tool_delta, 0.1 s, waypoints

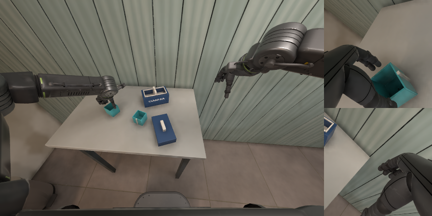R 237 262 350, 0 100 0, 0 0 100, 81, tips 13 -10 103, 18 89 104, 3 90 105, -11 90 102, -24 88 86. L -303 452 439, 0 100 0, 84 0 -54, 65, tips 13 0 105, 20 -77 106, 5 -78 105, -8 -33 55, -18 -33 50. Base. Camera 526, 0 74 67, 100 0 0

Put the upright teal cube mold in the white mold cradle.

R501500500 L499498518500501500475t500489500i500508500m500511500r500500500l501501500 B501499500
